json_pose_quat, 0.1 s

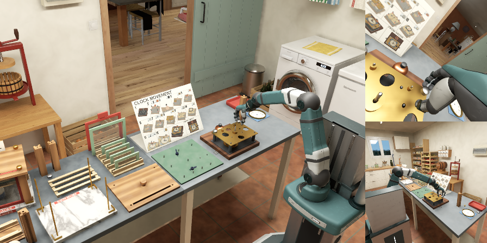R -22 -588 115, 0 -2 -100, -17 -98 2, 39, tips 15 22 124, 21 74 125, -1 79 126. Base. Camera 1305 599 1186, -51 -68 -53, -81 59 3
{"arm": {"position": [-0.022, -0.588, 0.115], "rotation": [0.009, 0.996, -0.087, 0.002], "gripper": 0.039, "thumb": [0.015, 0.022, 0.124], "index": [0.021, 0.074, 0.125], "middle": [-0.001, 0.079, 0.126]}, "base": [0.000, 0.000, 0.000]}

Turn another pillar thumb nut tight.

{"arm": {"position": [-0.019, -0.584, 0.112], "rotation": [0.001, 0.996, -0.086, 0.004], "gripper": 0.025, "index": [0.021, 0.072, 0.126], "middle": [0.004, 0.070, 0.125]}, "base": [0.000, 0.000, 0.002]}
